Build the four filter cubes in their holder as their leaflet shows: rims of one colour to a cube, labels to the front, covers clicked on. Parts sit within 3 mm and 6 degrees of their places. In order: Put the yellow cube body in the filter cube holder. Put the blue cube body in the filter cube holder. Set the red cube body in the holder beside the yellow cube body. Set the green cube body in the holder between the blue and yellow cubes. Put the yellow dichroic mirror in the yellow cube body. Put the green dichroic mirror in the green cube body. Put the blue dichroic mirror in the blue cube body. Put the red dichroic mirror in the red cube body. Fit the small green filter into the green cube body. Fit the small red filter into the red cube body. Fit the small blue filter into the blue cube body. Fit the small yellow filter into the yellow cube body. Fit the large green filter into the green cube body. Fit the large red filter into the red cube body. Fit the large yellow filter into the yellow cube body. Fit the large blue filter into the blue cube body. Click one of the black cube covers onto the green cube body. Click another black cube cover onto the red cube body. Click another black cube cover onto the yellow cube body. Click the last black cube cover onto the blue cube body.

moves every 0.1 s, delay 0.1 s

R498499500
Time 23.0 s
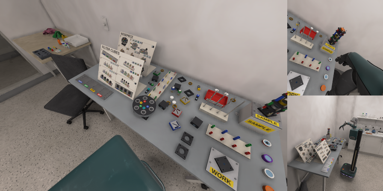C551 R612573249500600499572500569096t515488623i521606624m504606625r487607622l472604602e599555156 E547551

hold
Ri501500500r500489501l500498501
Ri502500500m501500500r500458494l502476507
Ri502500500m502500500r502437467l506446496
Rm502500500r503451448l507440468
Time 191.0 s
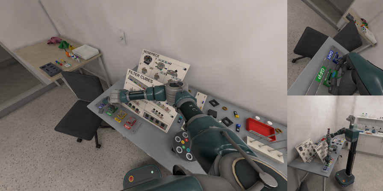C552 R438658344500600499419501558011t517529607i517564609m506545563r490543556l478541551e536586320 E486551

R499506499
R499505499
R499504499
Re499499500
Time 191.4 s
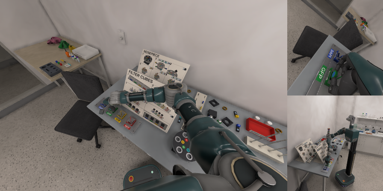C552 R438661344500600499419500559011t517529607i517564609m506545563r490543556l478541551e535588319 E486551

R499502498
R499501499
hold
hold
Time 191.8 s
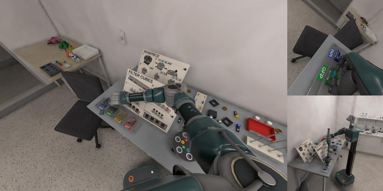C552 R438661344500600499419500559011t517529607i517564609m506545563r490543556l478541551e535588319 E486551

hold
R500502498
R500504498
R500505498
R499504499
hold
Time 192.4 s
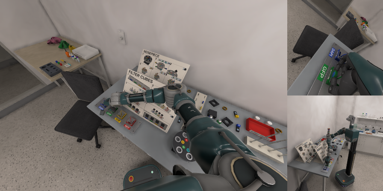C552 R438663344500600499419500559011t517529607i517564609m506545563r490543556l478541551e535589319 E486551

hold
hold
Rt500502499i501496498
Rt500499500i500499500
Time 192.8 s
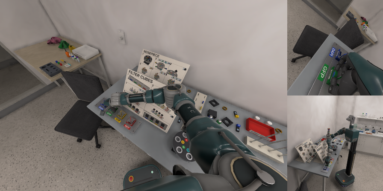C552 R438663344500600499419500558011t517529607i517564609m506545563r490543556l478541551e535589318 E486551

Ri500501500
Rt500498500i500502500
Rt500497500i500503500
Rt500497500i500504500
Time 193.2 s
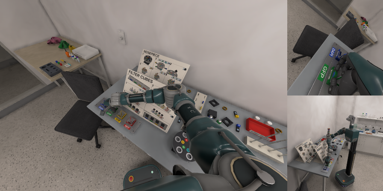C552 R438663344500600499419500559014t517527607i518565609m506545563r490543556l478541551e535589318 E486551

Rt499495500i499507499m500499504r500498503l500499501
Rt499497500i499505499m500498507r500499503l501498505
Rt500498500m500498507r500498507
Rm500500506r500499505
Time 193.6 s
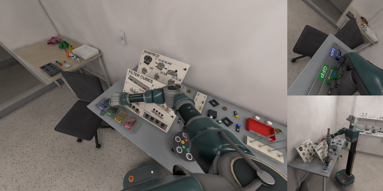C552 R438663344500600499419500559020t516523607i517572608m506543569r490541560l479539555e535589318 E486551

R499495499m500500504r500500503l500500502
R499487499m500500503r500500502l500500502
R500474499500498500500r500500502
R501462498500494500500l500500502e508475510
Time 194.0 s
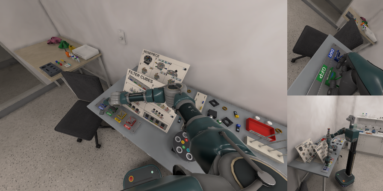C552 R438658344500600499418500558020t517522607i517572608m506543574r490541564l478539558e536586319 E486551

R504452497500490500500r500500502e512467512
R507446495500488500500r500499501e516464511
R514445491500488500500l501500501e523465508
R521448487500487500500
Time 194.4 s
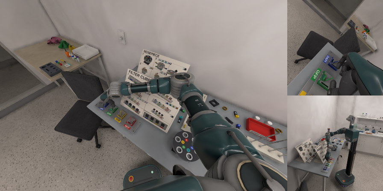C552 R441638343500600500411500545020t517522607i517572608m506543574r490540566l478539559e543573324 E486551

R531457482499487500500
R541469477499487499500
R548482474499487499500
R551492473500487499500
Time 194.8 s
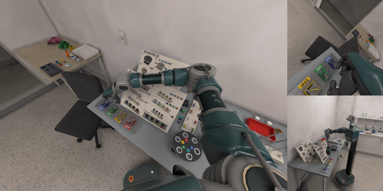C552 R456625335500600500404500529020t517522607i517572608m506543574r490540566l479539560e560565322 E486551

R552498472500487500500e552493482
R553501472499487499500
R553501473499487499500
R553501474499487499500
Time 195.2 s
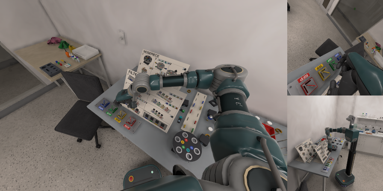C552 R476624325500600500401500512020t517522607i517572608m506543574r490540566l479539560e580562314 E486551

R554502474499487499500
R555502475499487499500
R555501476499487499500
R555501477500487500500
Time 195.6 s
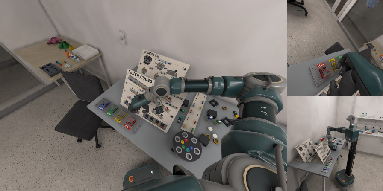C552 R498624315500600500400500494020t517522607i517572608m506543574r490540566l479539560e598561300 E486551

R555501478500487500500
R557501479499487499500
R557500481499487499500
R557500483499487499500
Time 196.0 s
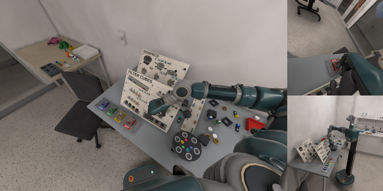C552 R520624307500600500403500477020t517522607i517572608m506543574r490540566l479539560e612558280 E486551

R558501485499487499500
R559501488499487499500
R559501492499487499500
R559500496500487499500
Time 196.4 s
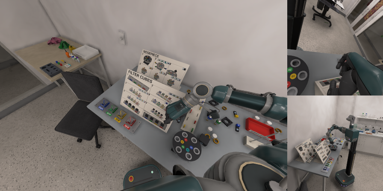C551 R543624303500600500408500460020t517522607i517572608m506543574r490540566l479539560e619555263 E486551

R559500501500487499500e506497474
R559500507499487499500e504499483
R557501516499487499500e502501497
R553502525499487499500e498501512
